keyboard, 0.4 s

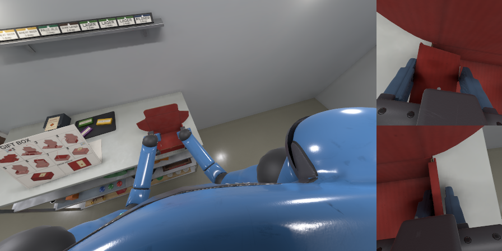R -34 820 463, -7 82 56, 94 -13 30, 21. L -241 773 401, -19 81 56, 96 3 29, 72. Base. Head -17 58. Camera 847, 0 84 54, 100 0 0

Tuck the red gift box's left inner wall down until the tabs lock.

R> a4 r10 w3 k2 L> r20 w5 i1 j2 x10 B 0 -1 -0.1
